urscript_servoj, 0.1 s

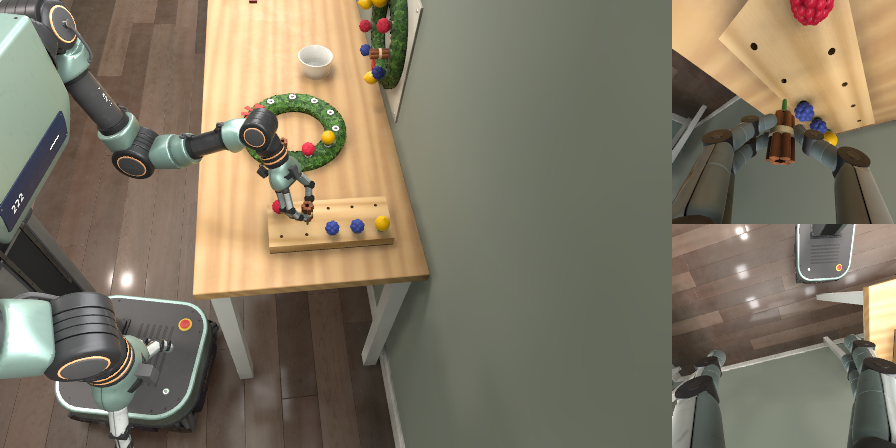R joints -14 144 126 -50 49 118, 397 -332 342, 0 0 -100, 0 100 0, 126, tips 0 -75 146, 12 74 147, -12 74 147. L joints 12 -1 105 12 -89 -114, 571 176 137, 46 -23 -86, 45 89 0, 18, tips 0 17 145, 12 -16 146, -12 -19 147. Torso joints 798. Base. Camera 644 -484 1048, 0 57 -82, 99 9 6
servoj([-0.2483, 2.5070, 2.2018, -0.8675, 0.8505, 2.0527]) # right
rq_move(0) # right
set_thumb([0.000, -0.075, 0.146]) # right
set_index([0.012, 0.074, 0.147]) # right
set_middle([-0.012, 0.074, 0.147]) # right
servoj([0.2101, -0.0252, 1.8372, 0.2096, -1.5520, -1.9937]) # left
rq_move(219) # left
set_thumb([0.000, 0.017, 0.145]) # left
set_index([0.012, -0.016, 0.146]) # left
set_middle([-0.012, -0.019, 0.147]) # left
set_torso([0.798])
set_base([0.000, 0.000, 0.0000])

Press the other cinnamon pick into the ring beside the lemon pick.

servoj([-0.2487, 2.5101, 2.2022, -0.8648, 0.8488, 2.0519]) # right
servoj([0.2470, 0.0244, 1.8954, 0.2109, -1.6257, -1.8784]) # left
rq_move(250) # left
set_thumb([0.000, -0.008, 0.133]) # left
set_index([0.012, 0.003, 0.138]) # left
set_middle([-0.012, 0.004, 0.138]) # left
